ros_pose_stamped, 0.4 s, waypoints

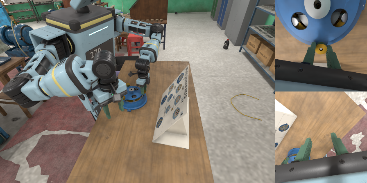R 462 -378 315, 0 0 -100, -37 -93 0, 50. L 362 42 84, 0 0 -100, -6 100 0, 27. Base. Camera 773 -692 745, -42 67 -62, 87 49 -6
right_pose: {position: {x: 0.4620, y: -0.3777, z: 0.3152}, orientation: {x: -0.982, y: 0.190, z: -0.001, w: 0.000}}
right_gripper: {position: 0.0499}
left_pose: {position: {x: 0.3623, y: 0.0415, z: 0.0845}, orientation: {x: -0.028, y: 1.000, z: -0.001, w: 0.002}}
left_gripper: {position: 0.0269}
base: {forward: 0.0000, left: 0.0000, turn_left: 0.000}

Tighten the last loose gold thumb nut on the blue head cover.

right_pose: {position: {x: 0.4615, y: -0.3773, z: 0.3140}, orientation: {x: -0.982, y: 0.190, z: 0.000, w: 0.000}}
left_pose: {position: {x: 0.3624, y: 0.0417, z: 0.0853}, orientation: {x: 0.155, y: 0.988, z: 0.005, w: 0.003}}
left_gripper: {position: 0.0000}
base: {forward: 0.0001, left: 0.0002, turn_left: -0.001}
